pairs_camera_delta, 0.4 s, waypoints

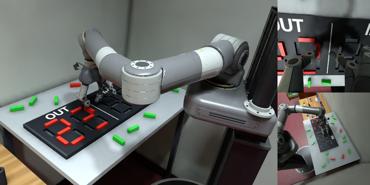R -206 37 1085, -9 85 51, 59 -37 71, 33, tips 0 -28 176, 30 114 165, 0 28 178, -30 112 167. Camera 1439, 11 -87 -48

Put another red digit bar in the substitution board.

position x=+6 y=+4 z=+13 rotation rx=+0.9 ry=+0.3 rz=-0.4 grip=+3 thumb thumb_x=+0 thumb_y=-3 thumb_z=+0 index index_x=+0 index_y=+10 index_z=-8 middle middle_x=+0 middle_y=+1 middle_z=+0 ring ring_x=+0 ring_y=+12 ring_z=-10
